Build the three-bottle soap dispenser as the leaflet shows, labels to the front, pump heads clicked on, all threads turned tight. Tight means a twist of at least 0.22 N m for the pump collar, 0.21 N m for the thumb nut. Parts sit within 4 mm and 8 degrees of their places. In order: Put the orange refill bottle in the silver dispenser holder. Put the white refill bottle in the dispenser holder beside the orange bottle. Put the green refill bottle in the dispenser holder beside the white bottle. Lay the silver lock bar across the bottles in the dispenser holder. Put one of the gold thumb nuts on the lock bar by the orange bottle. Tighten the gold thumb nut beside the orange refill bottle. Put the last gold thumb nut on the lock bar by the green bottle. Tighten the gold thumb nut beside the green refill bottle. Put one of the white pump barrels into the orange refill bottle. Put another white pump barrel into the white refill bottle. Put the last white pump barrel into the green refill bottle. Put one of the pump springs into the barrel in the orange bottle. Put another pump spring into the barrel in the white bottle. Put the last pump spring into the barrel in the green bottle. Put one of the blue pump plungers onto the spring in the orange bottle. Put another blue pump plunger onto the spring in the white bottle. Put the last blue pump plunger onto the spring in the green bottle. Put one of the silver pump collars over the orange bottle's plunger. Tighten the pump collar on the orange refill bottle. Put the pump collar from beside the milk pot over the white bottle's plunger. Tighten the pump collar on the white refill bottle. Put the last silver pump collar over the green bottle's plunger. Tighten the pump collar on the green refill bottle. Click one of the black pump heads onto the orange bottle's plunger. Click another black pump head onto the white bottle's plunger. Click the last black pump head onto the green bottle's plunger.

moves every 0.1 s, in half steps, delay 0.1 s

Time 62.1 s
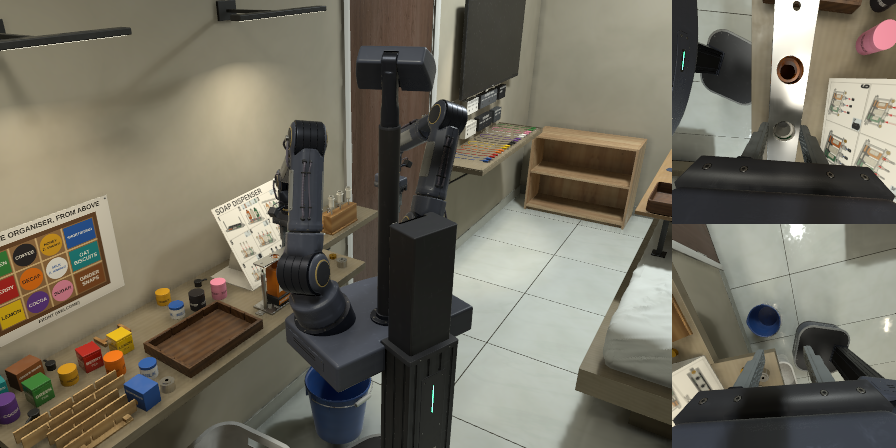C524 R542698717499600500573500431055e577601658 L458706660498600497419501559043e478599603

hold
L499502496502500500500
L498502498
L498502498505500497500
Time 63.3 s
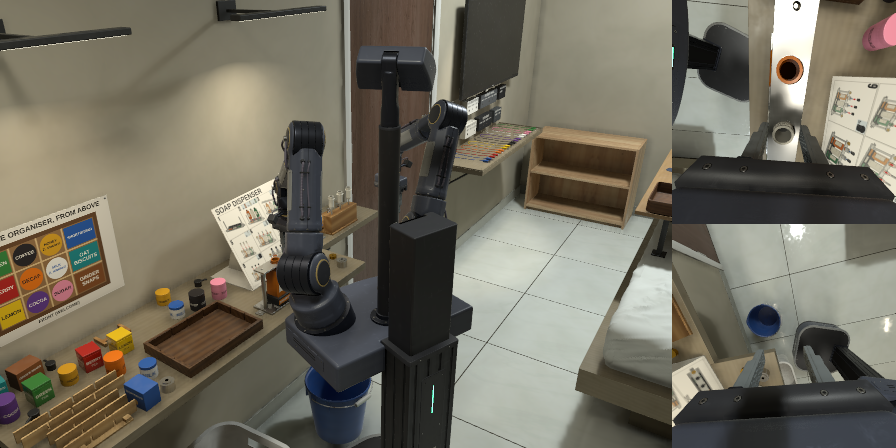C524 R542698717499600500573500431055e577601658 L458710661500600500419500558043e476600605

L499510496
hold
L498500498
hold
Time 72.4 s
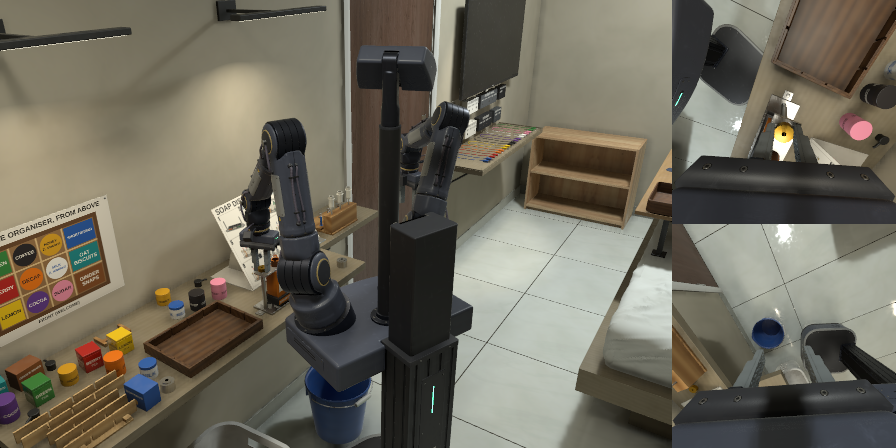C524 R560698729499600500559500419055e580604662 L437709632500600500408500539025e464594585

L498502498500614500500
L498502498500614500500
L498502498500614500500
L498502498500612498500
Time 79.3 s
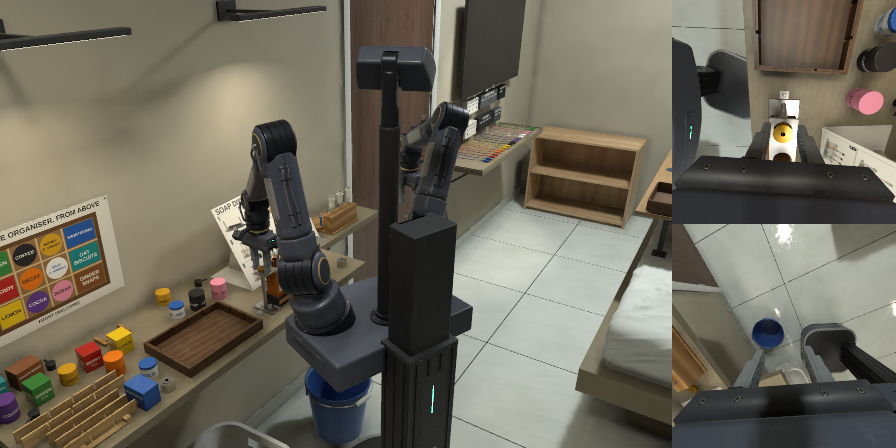C524 R560698729499600500559500419055e580604662 L437709632500600500422500563037e459594583

hold
hold
hold
L498498498500504500500
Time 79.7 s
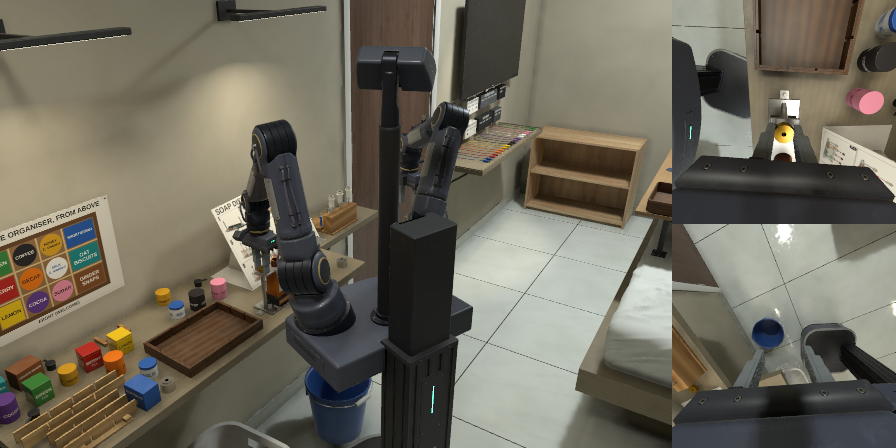C524 R560698729499600500559500419055e580604662 L437710632500600500422500563025e459594582

L498498498500536500500
L498500498500578500500
L498500498500606500500
L498500498500614500500
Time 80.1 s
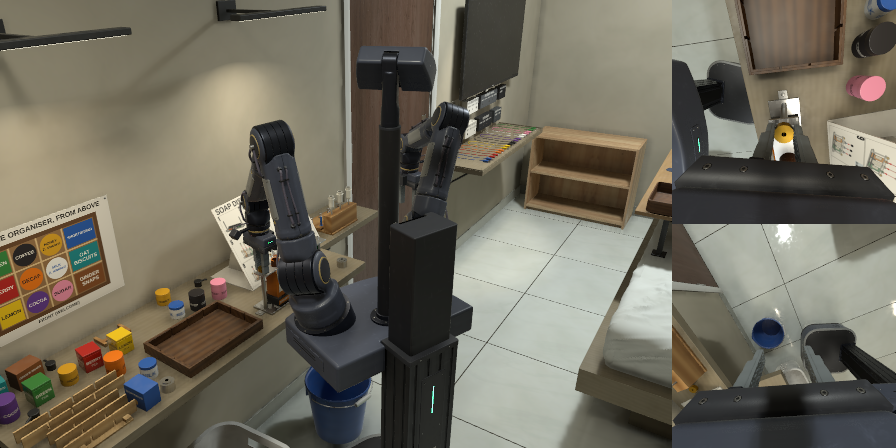C524 R560698729499600500559500419055e580604662 L437710632500600500440500580025e457594581

L498500498500612500500
L498500498500612500500
L498500498500612500500
L498500498500612500500
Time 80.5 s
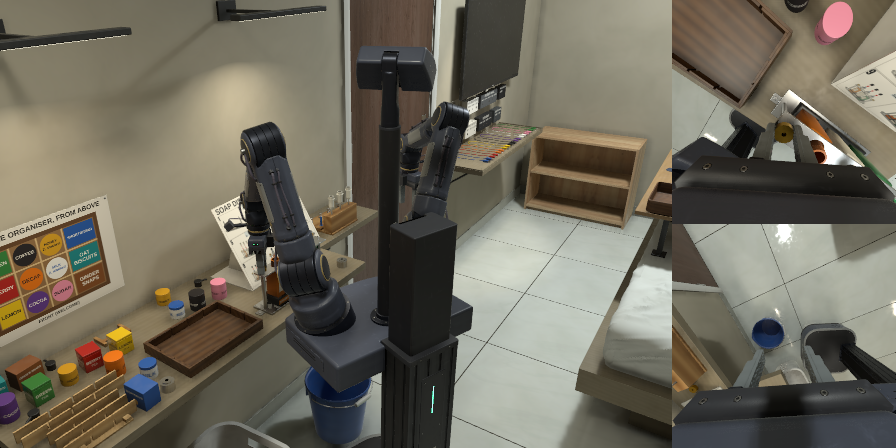C524 R560698729499600500559500419055e580604662 L437710632500600500517500599025e452595579

L498500498500616500500
L498500498502616500500
L498500498502614500500
L498500498500612500500
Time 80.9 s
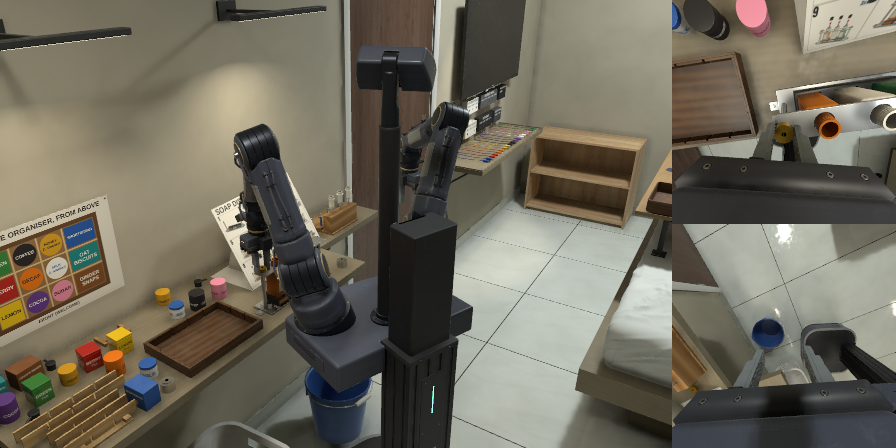C524 R560698729499600500559500419055e580604662 L437710632500600500583500556025e448596577

L498500498500614500500
L498500498500614500500
L498500498500612500500
L498500498500614500500
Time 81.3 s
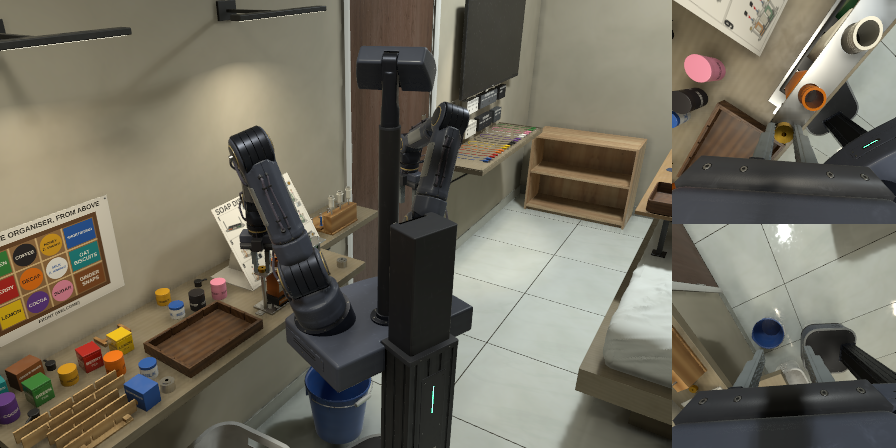C524 R560698729499600500559500419055e580604662 L437710632500600500598500481025e445597576

L498500498500614500500
L498500498500614498500e494502499
L498500498500612498500
L498500498500612500500
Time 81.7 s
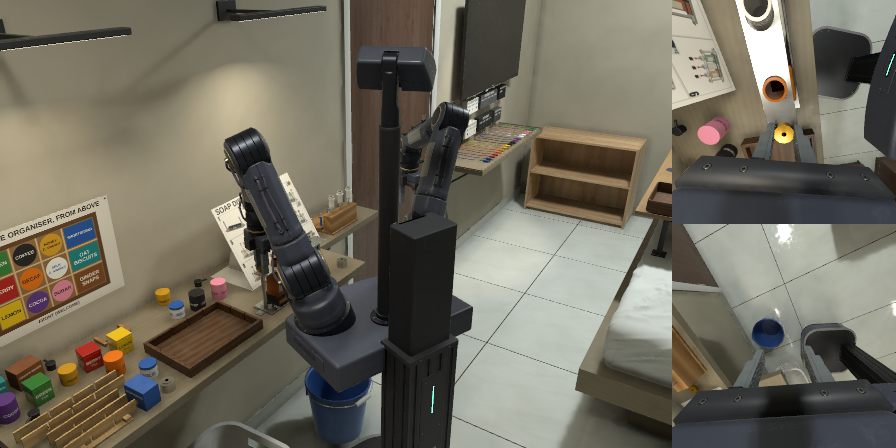C524 R560698729499600500559500419055e580604662 L437710632500600500554500416025e443597575

L498500498500614500500
L498500498500614500500
L498500498500614500500
L498500498500614500500
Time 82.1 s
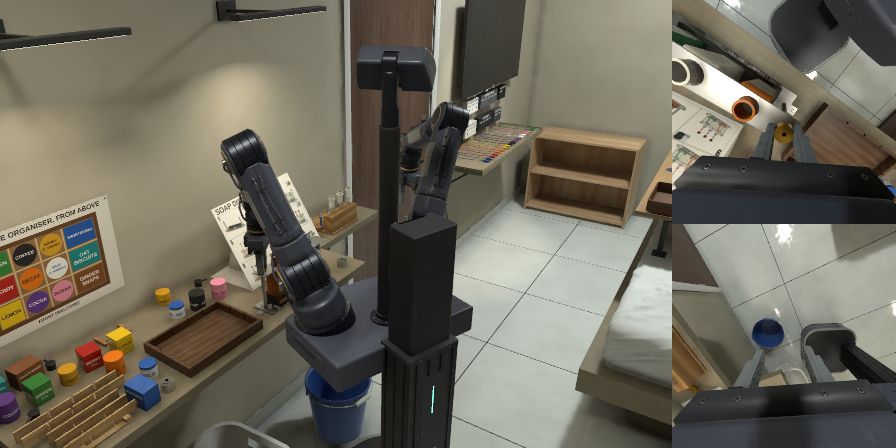C524 R560698729499600500559500419055e580604662 L437710632500600500478500403025e441598574

L498500498500614500500
L498500498500612500500
L498498498500578500500
L498498498500536500500
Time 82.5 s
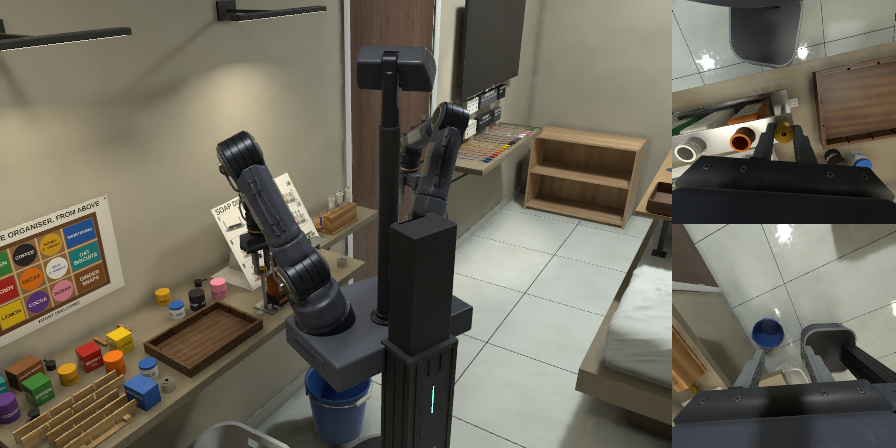C524 R560698729499600500559500419055e580604662 L437710632500600500415500448025e439599573

hold
hold
L498498498500498500512
hold
hold
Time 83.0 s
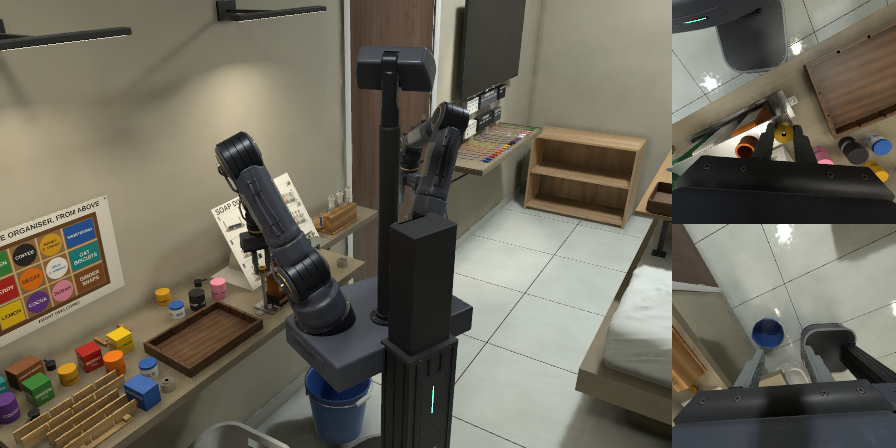C524 R560698729499600500559500419055e580604662 L437710632500600500408500462025e438599573

hold
hold
L500500498
L500500498500496500500
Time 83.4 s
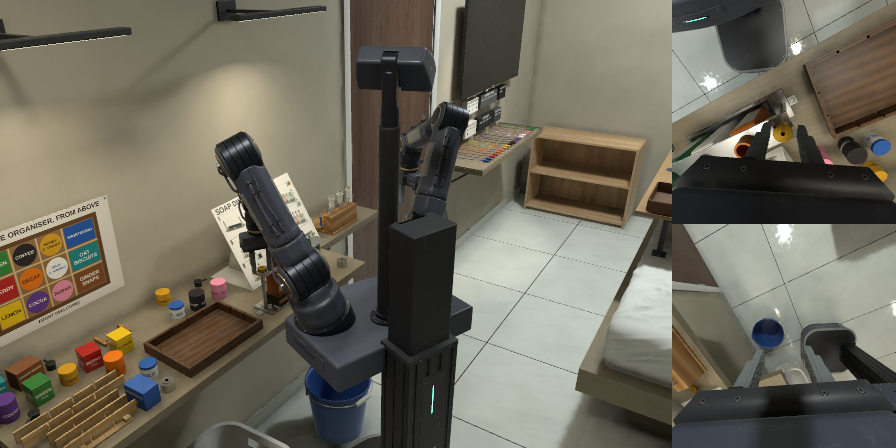C524 R559698729499600500559500419055e580604662 L437710632500600500408500462037e438599573

L500500498500464500500
L500500498500424500500
L500498498500398500500
L500498498500390500500
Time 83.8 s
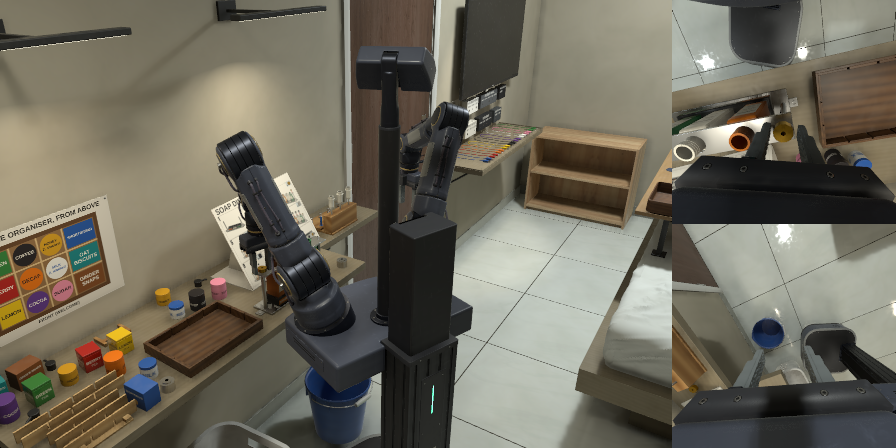C524 R560698729499600500559500419055e580604662 L437710632500600500426500432037e439599573

L500498498500388500500
L500500498500388500500
L500500498500390500500
L501500496500388500500
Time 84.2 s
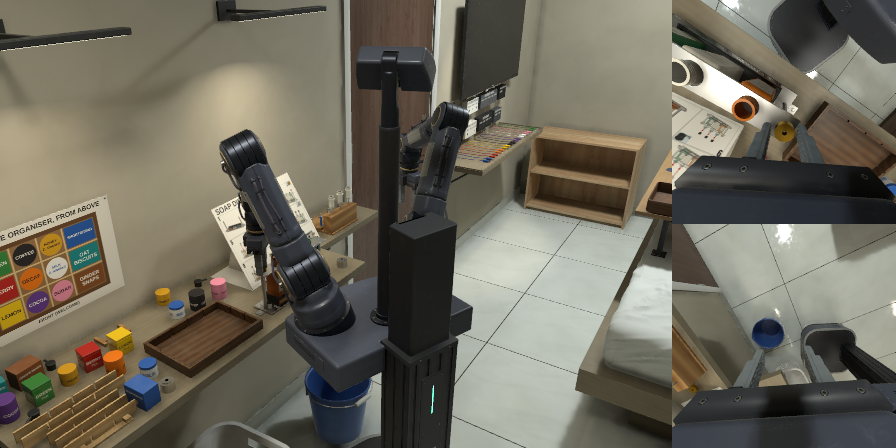C524 R560698729499600500559500419055e580604662 L437710632500600500496500400037e441598574

L501500496500388500500
L500498498500390500500
L500498498500388500500
L500500498500390500500e518494510
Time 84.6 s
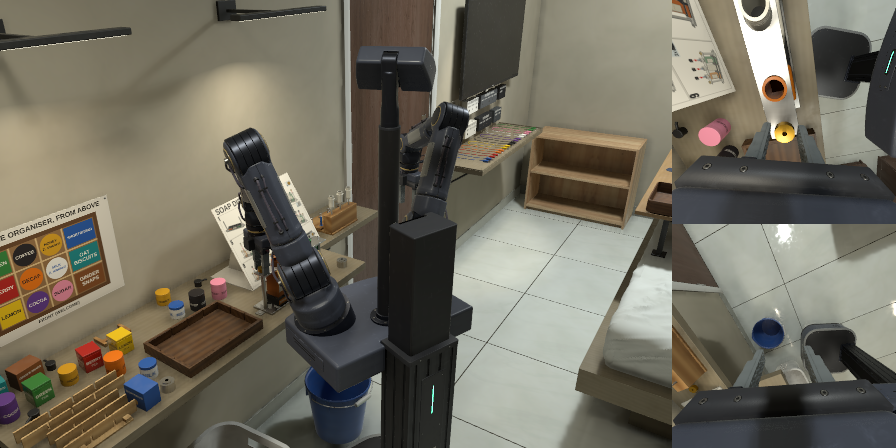C524 R560698729499600500559500419055e580604662 L437710632501600500567500426037e443598575

L500500498500388500500
L500498498500390500500
L500498498500390500500
L500500498500390500500
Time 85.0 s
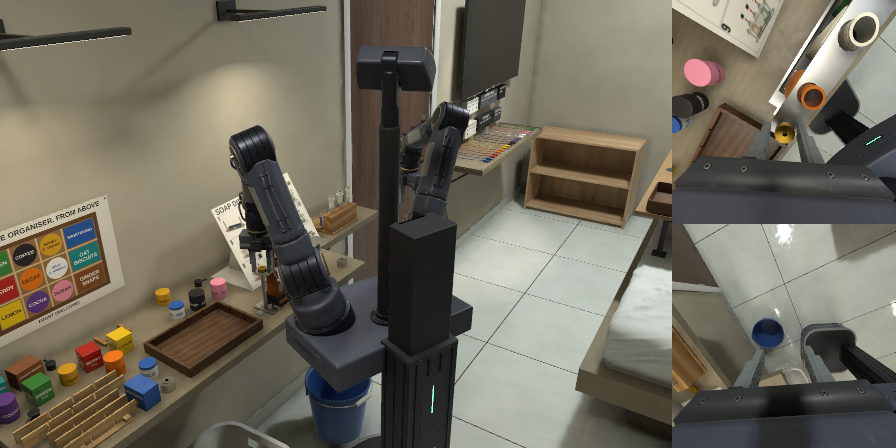C524 R560698729499600500559500419055e580604662 L437710632500600501600500496037e446596576

L500500498500390500500
L500498498500390500500
L501498496500390500500
L500500498500388500500
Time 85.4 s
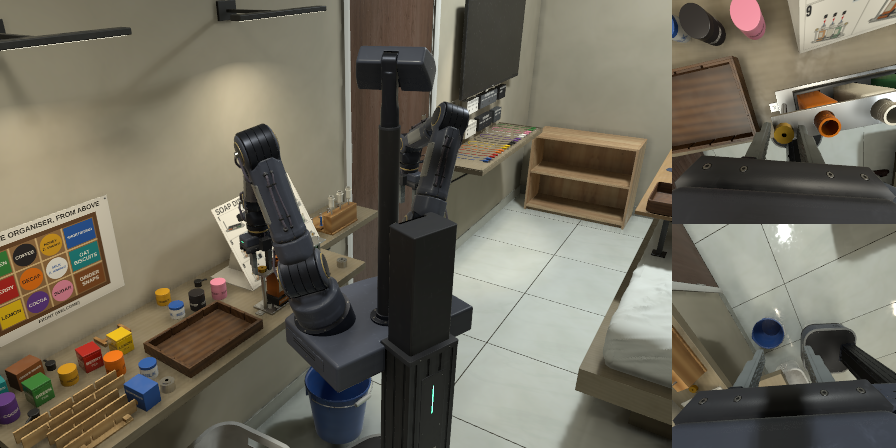C524 R560698729499600500559500419055e580604662 L437710632500600500574500568037e449596578

L500500498500390498500
L498500498500388500500
L498498498500388500500
L500498498500390500500
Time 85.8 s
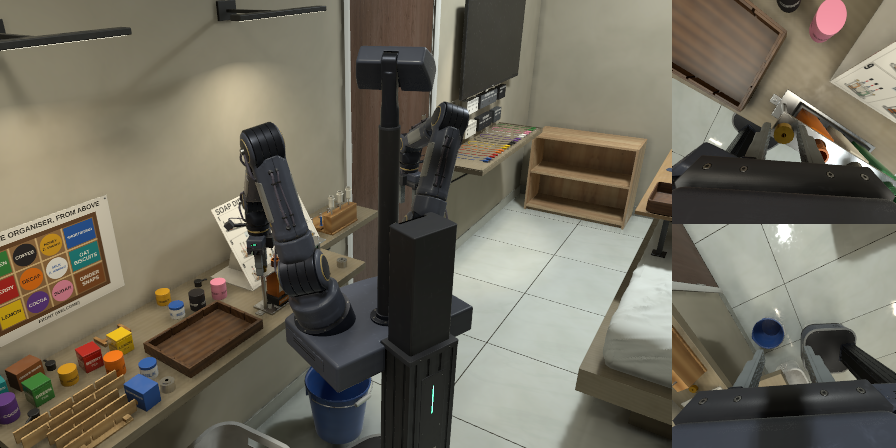C524 R560698729499600500559500419055e580604662 L437710632500600500505500600037e452595579

L500498498500388500500
L500500498500388500500e531496517
L500500498500390500500
L500500498500392500500
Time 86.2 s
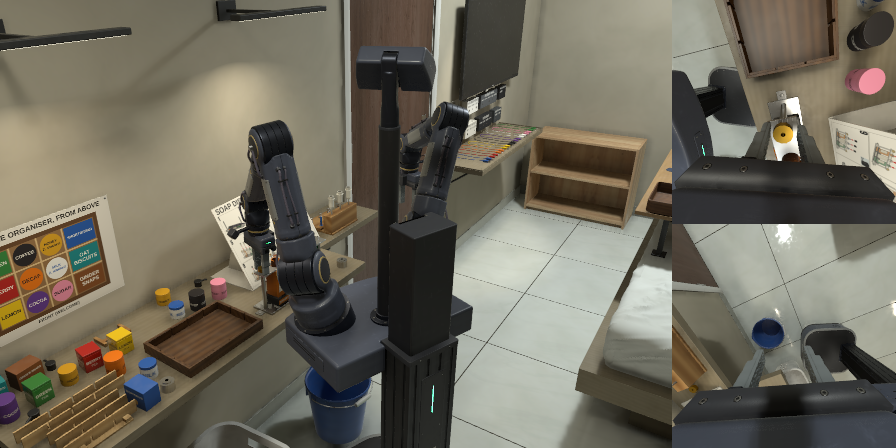C524 R560698729499600500559500419055e580604662 L437710632500600500432500573037e457594582

L501498496500426500500
L501498496500466500500
hold
L498500498500500500463
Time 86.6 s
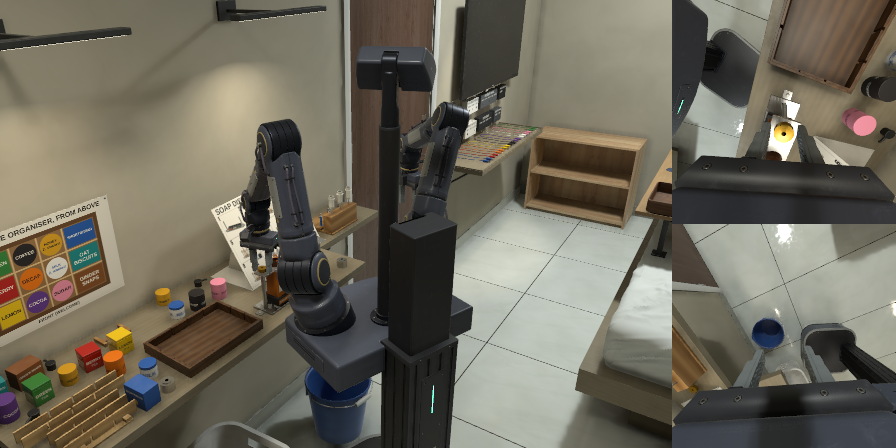C524 R560698729499600500559500419055e580604662 L437710632501600500407500538037e461594584

hold
hold
hold
hold
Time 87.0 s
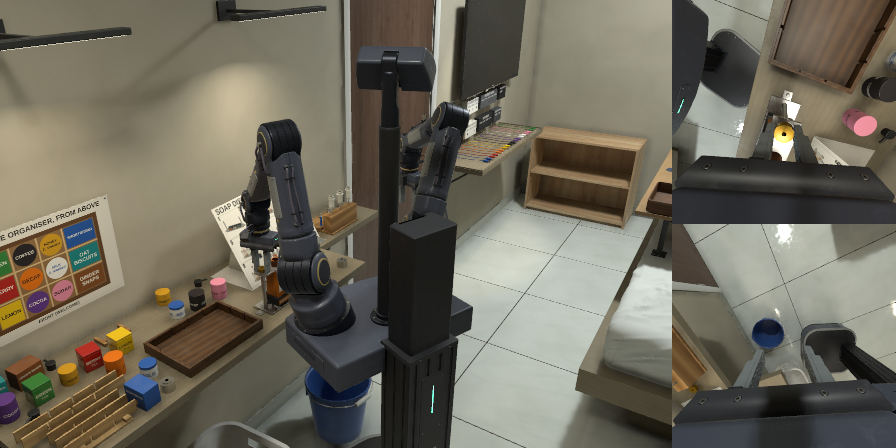C524 R560698729499600500559500419055e580604662 L437710632501600500407501538025e461594584

hold
L498498498502504500500
L498500498502536500500
L498500498502578500500
L498500498502604500500
